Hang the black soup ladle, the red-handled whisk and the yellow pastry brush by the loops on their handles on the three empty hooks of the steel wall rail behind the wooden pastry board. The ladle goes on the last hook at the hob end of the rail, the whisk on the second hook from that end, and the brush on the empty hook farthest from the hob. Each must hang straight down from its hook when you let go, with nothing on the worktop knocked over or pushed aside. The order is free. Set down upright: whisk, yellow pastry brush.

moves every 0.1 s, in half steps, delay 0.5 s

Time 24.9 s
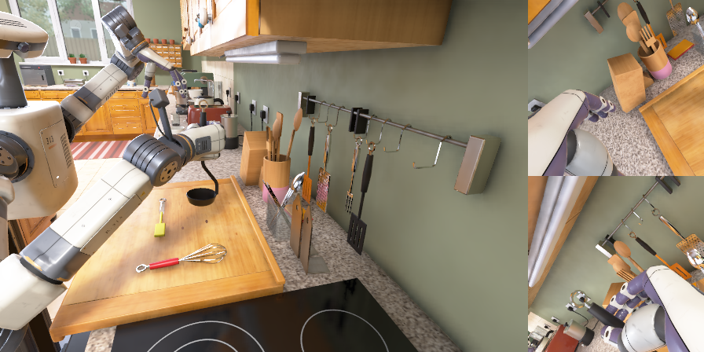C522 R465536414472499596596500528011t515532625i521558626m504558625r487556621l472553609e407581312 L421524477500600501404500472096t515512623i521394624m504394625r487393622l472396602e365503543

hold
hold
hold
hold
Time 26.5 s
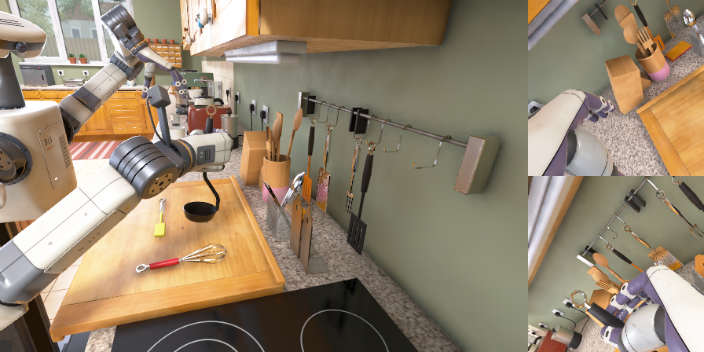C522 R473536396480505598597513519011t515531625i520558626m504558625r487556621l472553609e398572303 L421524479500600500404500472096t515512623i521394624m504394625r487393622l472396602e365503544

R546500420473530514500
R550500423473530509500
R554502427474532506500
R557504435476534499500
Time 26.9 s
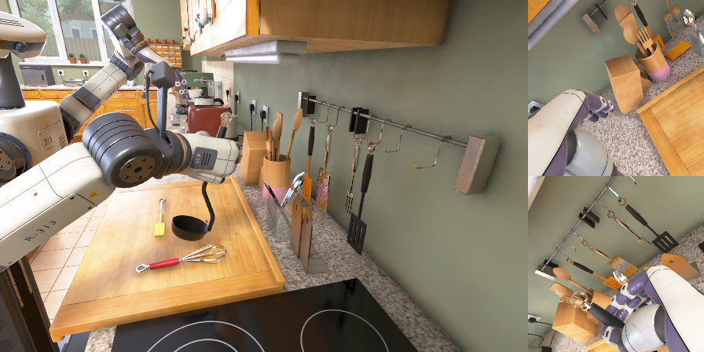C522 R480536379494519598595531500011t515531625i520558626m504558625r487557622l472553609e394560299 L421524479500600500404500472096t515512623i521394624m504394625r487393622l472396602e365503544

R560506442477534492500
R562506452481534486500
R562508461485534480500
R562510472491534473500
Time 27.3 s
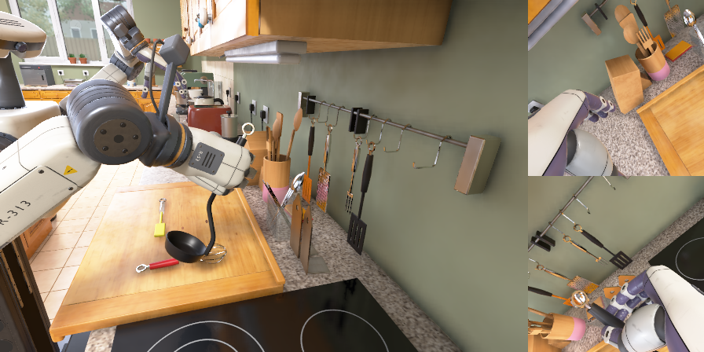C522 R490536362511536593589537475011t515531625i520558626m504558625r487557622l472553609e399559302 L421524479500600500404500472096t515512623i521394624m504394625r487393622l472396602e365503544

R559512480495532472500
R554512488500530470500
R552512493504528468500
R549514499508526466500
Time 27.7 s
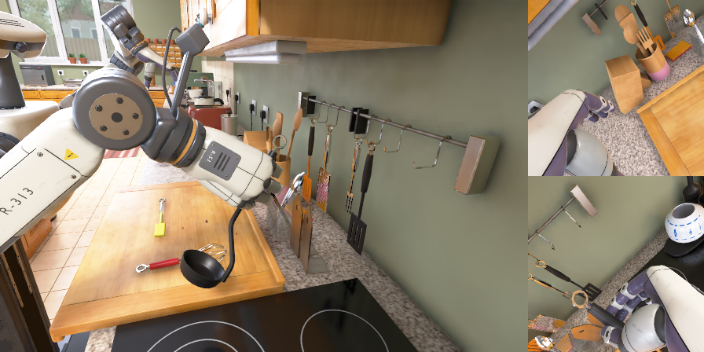C522 R502538351531546583583529453011t515531625i520558626m504558625r487557622l472553609e402559303 L421524479500600500404500472096t515512623i521394624m504394625r487393622l472396602e365503544

R546514502509526466500
R545514505512524467500
R546514507514524466500
R556514509516522467500
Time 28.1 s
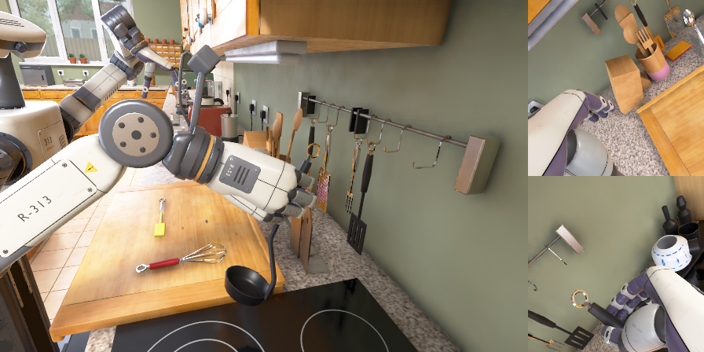C522 R515540345559540570573512433011t515531625i520558626m504558625r487557622l472553609e402562304 L421524479500600500404500472096t515512623i521394624m504394625r487393622l472396602e365503544

R568518512515520470500e558578575
R584520519511514480500e568556584
R590518523e570528583
R577512522501504497500e559506568
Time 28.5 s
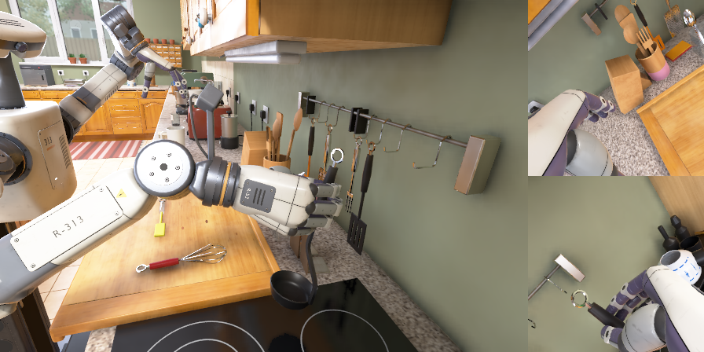C522 R526541345577520561562501422011t515531625i520558626m504558625r487556621l472553609e406572308 L421524479500600500404500472096t515512623i521394624m504394625r487393622l472396602e365503544

R556508515
R529504507
R512500502
hold
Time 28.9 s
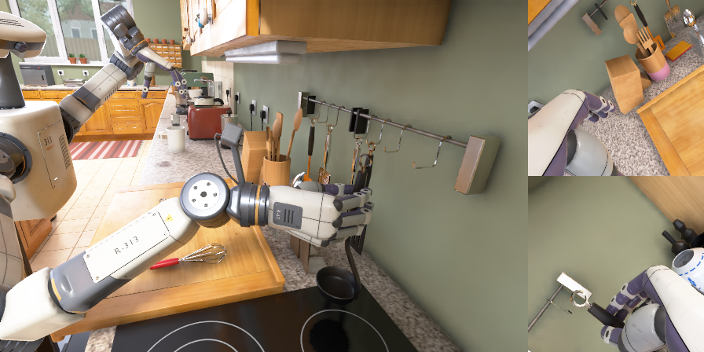C522 R540545347585501553553498415011t515531625i520558626m504558625r487556621l472553609e418583323 L421524479500600500404500472096t515512623i521394624m504394625r487393622l472396602e365503544

hold
hold
R508502509
R520504516497500499500
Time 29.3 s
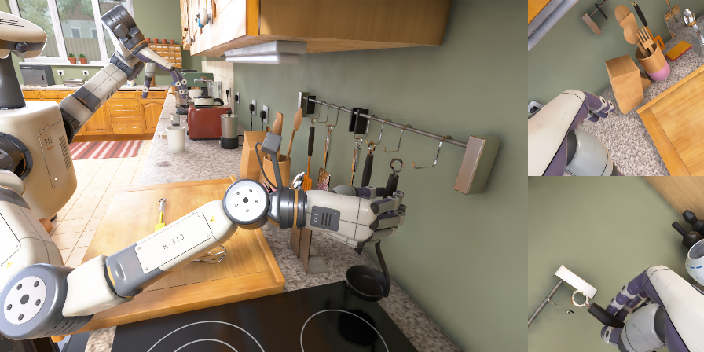C522 R550546350585500552552498415011t515531625i520558626m504558625r487556621l472553609e424582330 L421524479500600500404500472096t515512623i521394624m504394625r487393622l472396602e365503544

R531506522497500497500
R534506518494500496500
R530506515
R525504507497502497500
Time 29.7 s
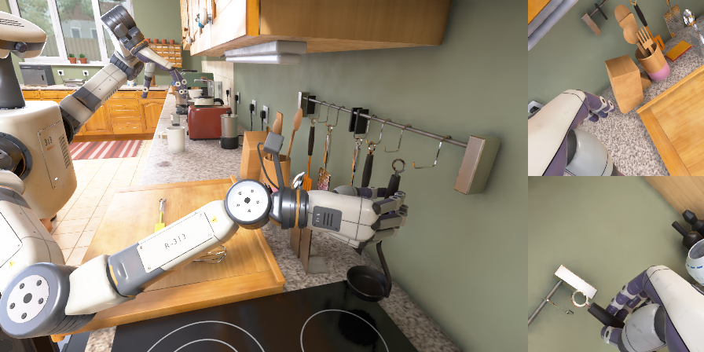C522 R550546350586500552552498414011t515531625i520558626m504558625r487556621l472553609e424582330 L421524479500600500404500472096t515512623i521394624m504394625r487393622l472396602e365503544

R519500505
R518502506
R516500506
R516502506t500509498i500494498m500498500r501498499
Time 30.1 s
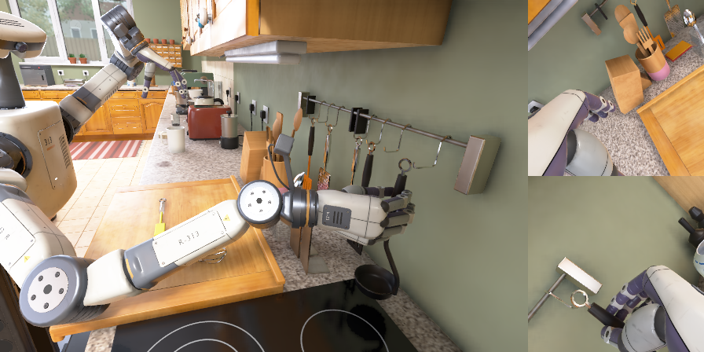C522 R556547354585500552552495415011t515531625i520558626m504558625r487556621l472553609e429582337 L421524479500600500404500472096t515512623i521394624m504394625r487393622l472396602e365503544

R515502505
R516504502
R515504505
R513508505
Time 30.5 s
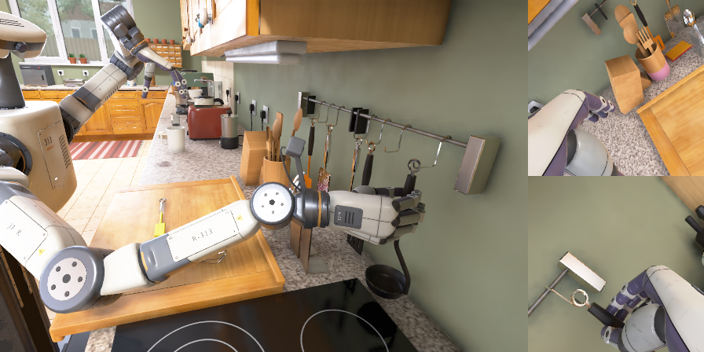C522 R560548355586500551551493414011t515531625i520558626m504558625r487556621l472553609e431581341 L421524479500600500404500472096t515512623i521394624m504394625r487393622l472396602e365503544

R510510502r500499500
R507512501
hold
hold
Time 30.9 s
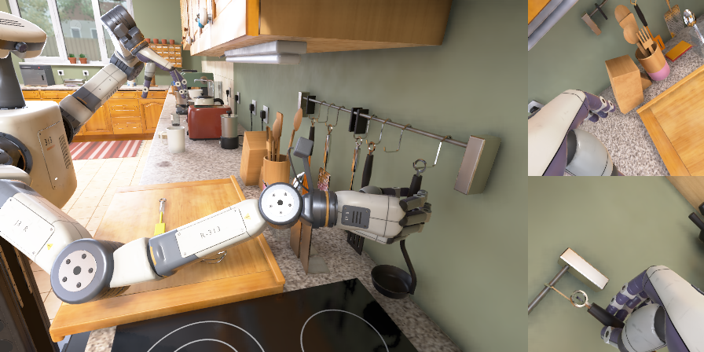C522 R564548356586500551551493414011t515531625i521558626m504557626r488556621l472553609e433579344 L421524479500600500404500472096t515512623i521394624m504394625r487393622l472396602e365503544

hold
hold
R497500499t500505499i500497499m500499499r500499500
Rt500501500i500499500m500499500r500499500
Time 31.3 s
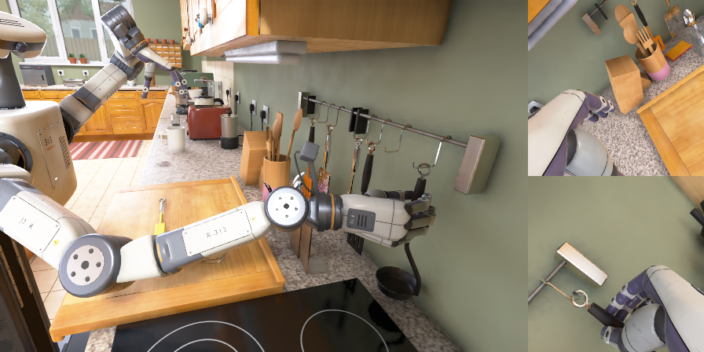C522 R565551357586500551551493414011t515531625i521558626m504558626r488556621l472553609e434579346 L421524479500600500404500472096t515512623i521394624m504394625r487393622l472396602e365503544

R497500499t500498500i500502500m500502500r500502500l500502500
R497500499t500496500i500504500m500505500r500504500l500505500
Rt500491499i500511500m500511500r500511500l500516500
R495500498t500483499i500517500m500516500r500515500l500523500
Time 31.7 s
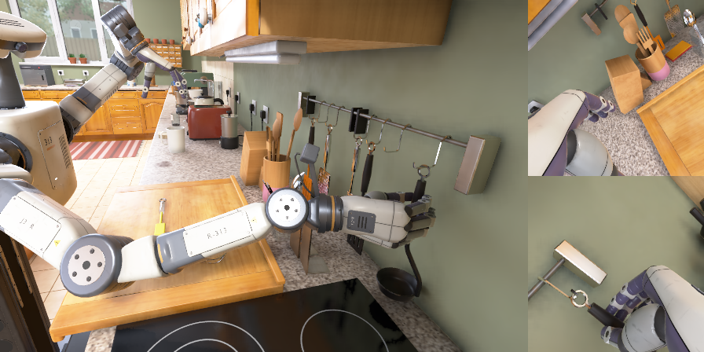C522 R565551357586500551551494414012t515531625i521558626m504558626r488556622l472553609e434580346 L421524479500600500404500472096t515512623i521394624m504394625r487393622l472396602e365503544

R483502492t500488499i500516499m500513499l500519500
R466500482m500511499r500510500l501512500e472514455
R440498471498498501500t500499500i500504500r500508500l501506499
R421494466496498502500m500503500
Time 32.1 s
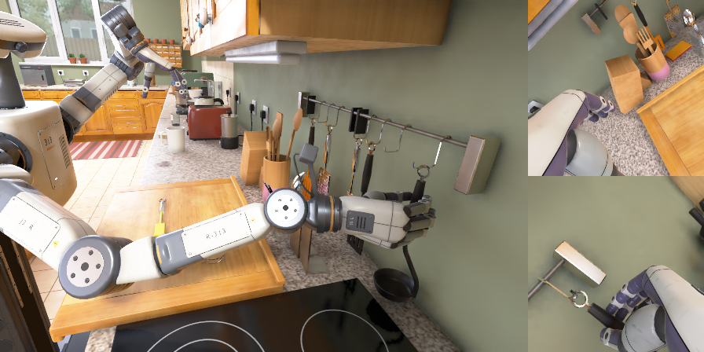C522 R565551356586500551551494414021t515526625i521562626m504563626r488561622l472559610e434580346 L421524479500600500404500472096t515512623i521394624m504394625r487393622l472396602e365503544

R407492470486492504500
R406490479474486506500t500501500
R418490487465482510500e427446394
R432494494462480512500e435428408
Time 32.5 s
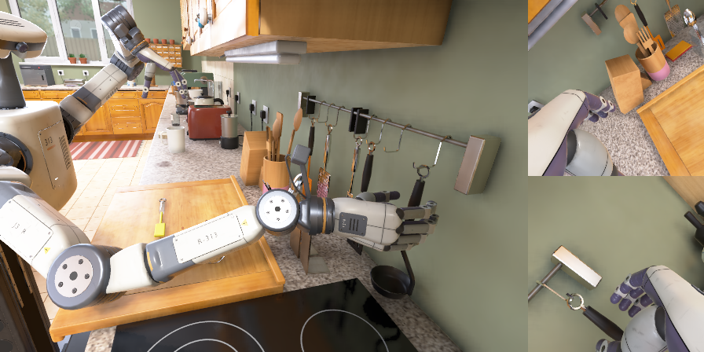C522 R560551354586500551551494414048t515515624i521578625m504577625r488574622l472579610e431582342 L421524479500600500404500472096t515512623i521394624m504394625r487393622l472396602e365503544

R443496498461480510500e445422426
R445498499463478509500e446428438
R446500501463478509500
R445500504464478507500
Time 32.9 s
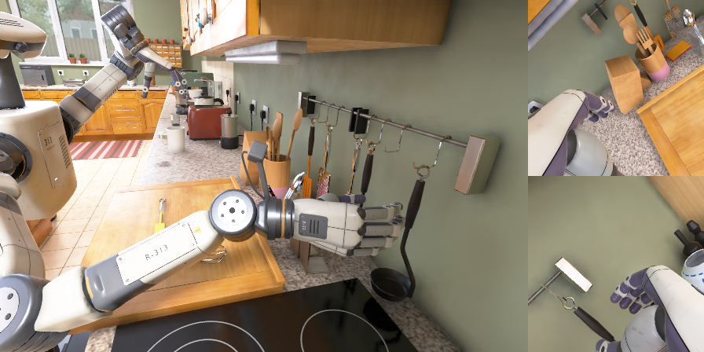C522 R541549349582511556557484420048t515515625i521578626m504579625r488579622l473581609e415580318 L421524479500600500404500472096t515512623i521394624m504394625r487393622l472396602e365503544

R447500507464478507500
R449500508464478507500
R450500510463476505500
R451502512465476504500
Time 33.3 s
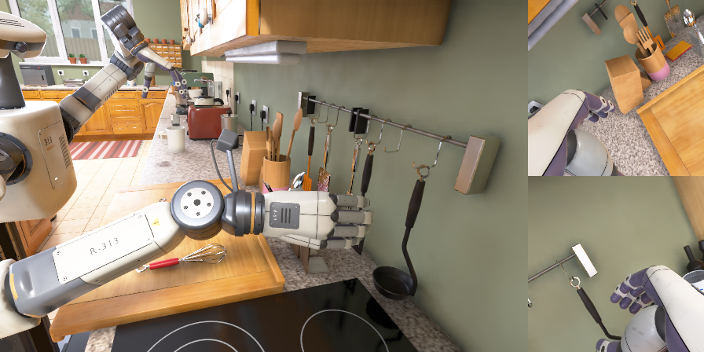C522 R531550349574529561568471432048t515515625i521578626m504579625r488579622l473581609e407569308 L421524479500600500404500472096t515512623i521394624m504394625r487393622l472396602e365503544

R451504512465476504500
R452506514465476504500
R452506516464474502500
R453506518466472501500
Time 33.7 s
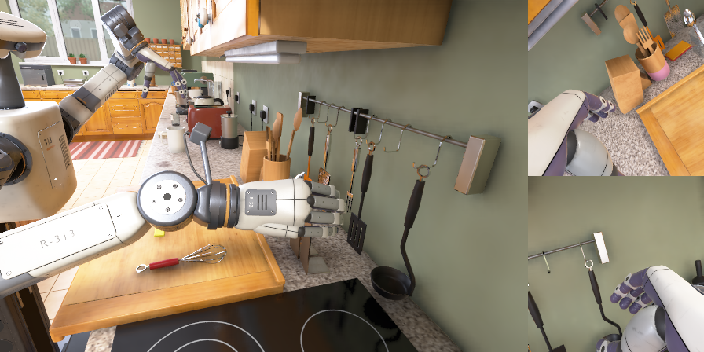C522 R518551351561550561579458455048t515515625i521578626m504579625r488579622l473581609e396557300 L421524479500600500404500472096t515512623i521394624m504394625r487393622l472396602e365503544

R453506518466472501500
R455508517466472501500
R457508516468472501500
R458510518468472502500
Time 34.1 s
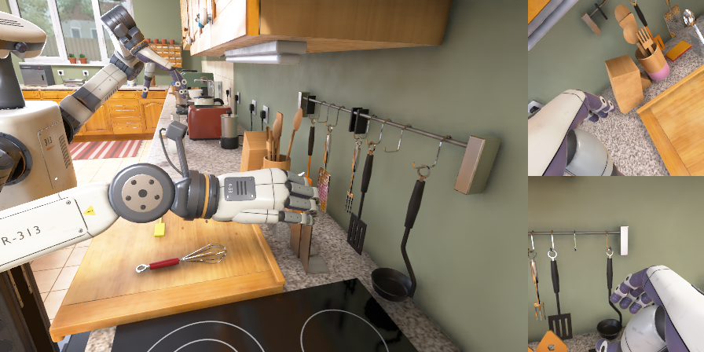C522 R510552353552563557584452476048t515515625i521578626m504579625r488579622l473581609e391553298 L421524479500600500404500472096t515512623i521394624m504394625r487393622l472396602e365503544

R458510518470472502500
R458512520470470500500
R458512520470468500500
R459514522470468500500
